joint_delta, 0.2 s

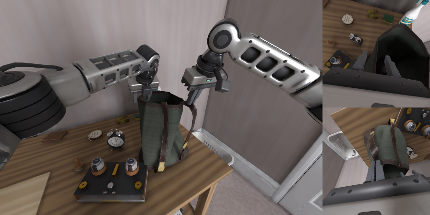R joints 100 48 -68 104 87 -100 -137, 479 -203 1168, 39 8 -92, -20 98 0, 2. L joints 105 -9 -90 43 -107 86 -115, 624 -32 1131, 51 12 -85, 23 -97 0, 50. Torso joints 430. Base. Head -12 27. Camera 130 -19 1333, 87 -18 -45, -21 -98 0

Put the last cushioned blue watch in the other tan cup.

R501500500500500499500503 L482495492481493479491500 B500500500 E499500
